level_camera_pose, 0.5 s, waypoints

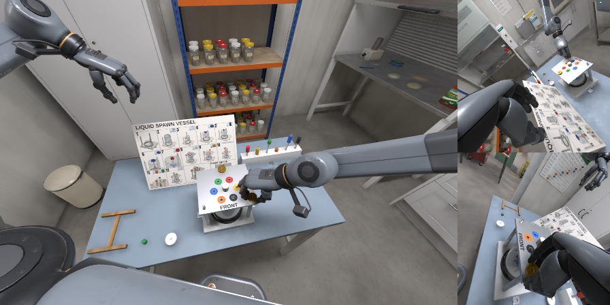R 76 473 236, -5 100 1, -92 -5 39, 25, tips 16 25 123, 25 66 125, 6 68 125, -13 42 57. L -330 259 461, 0 100 0, -99 0 -16, 40, tips 16 -18 123, 26 -75 125, 6 -75 125, -13 -40 67. Base. Head 10 48. Camera 671, 0 74 67, 100 0 0
R519618309495600501408495539025t500500500i500500500m500500500r500500500 L418565365500600500401500484040t500500500i500500500m500500500r500500500 B500500500 E500500

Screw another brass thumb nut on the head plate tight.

R519618309495600497408494461035t501496500i501507500m500505500r500498509 Lt500501500
